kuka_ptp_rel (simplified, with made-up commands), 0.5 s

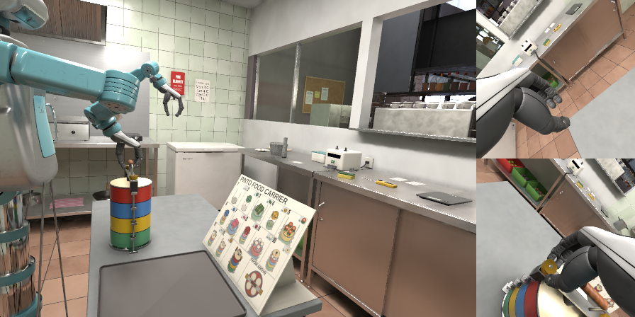R joints 84 12 -106 116 39 -87 107, 379 13 1054, -1 0 -100, 100 8 -1, 18, tips 11 30 123, 24 65 125, 6 61 124. L joints 80 38 -54 84 54 -87 35, 598 250 1257, 0 0 -100, -100 0 0, 28, tips 15 -25 125, 21 -68 126, 4 -69 125. Torso joints 467. Base. Camera 274 -1104 1279, 45 88 -16, 89 -45 6

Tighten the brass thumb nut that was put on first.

R: PTP_REL {A1 -5.99, A2 -13.47, A3 7.10, A4 -19.68, A5 13.87, A6 -24.08, A7 33.65}
R: GRIP(0.1)
R: SET_thumb({thumb_x 4.1, thumb_y 3.7, thumb_z -1.4})
R: SET_index({index_x -0.8, index_y -2.7, index_z -0.1})
R: SET_middle({middle_x 0.1, middle_y -1.4, middle_z 0.0})
L: PTP_REL {A1 0.09, A2 -0.20, A3 -0.07, A4 -0.25, A5 -0.06, A6 0.01, A7 -0.05}
L: GRIP(28.4)
